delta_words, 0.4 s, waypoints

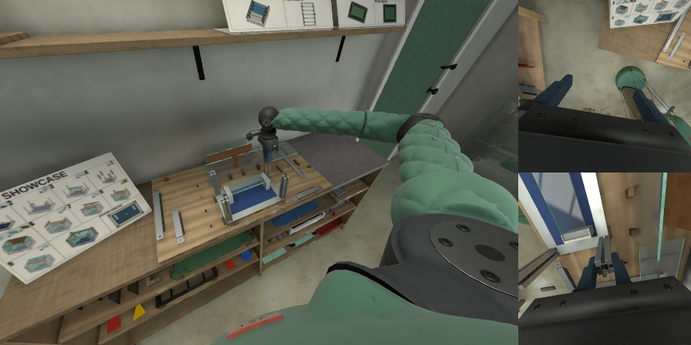R 41 529 660, 0 100 0, -46 0 89, 27. L -733 105 35, 0 100 0, 89 0 45, 110. Base. Head -27 43. Camera 1540, 0 69 72, 100 0 0

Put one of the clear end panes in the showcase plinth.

R left 1 up 1 tipaway 0 open 17 L left 1 B500500500 E501500
